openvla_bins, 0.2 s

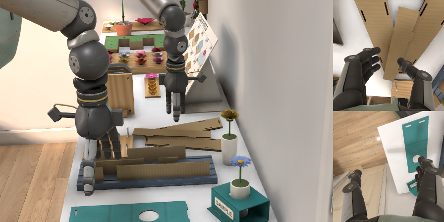R -139 118 1138, 3 92 39, 15 -39 91, 126, tips 0 -75 145, 23 74 147, 0 74 147, -23 74 147. L 31 5 1788, 1 90 43, 1 43 -90, 42, tips 0 30 144, 23 -27 147, 0 -29 147, -23 -27 147. Camera 771, -3 -92 -39

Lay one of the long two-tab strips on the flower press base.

128 128 128 128 128 128 255 128 128 128 128 128 128 128 128 128 128 128 128 121 133 117 123 143 133 86 128 127 129 128 128 128 128 128 128 128 128 128
